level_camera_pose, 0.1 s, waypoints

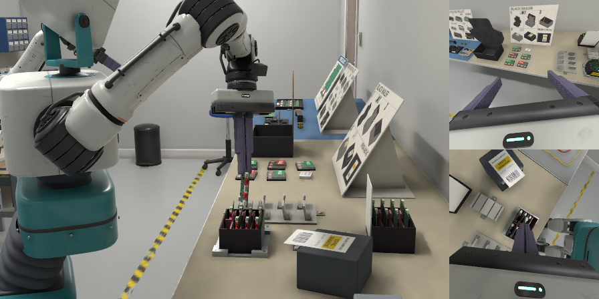R 35 306 1142, 1 95 -32, -96 -8 -26, 1. L -252 158 1570, 76 61 20, 25 0 -97, 128. Base. Camera 474, -1 22 97, 100 2 0
R509576535501595468404492474001 L437539643576561520525500403128 B500500500

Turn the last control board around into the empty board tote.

R504576532492595469400493502000
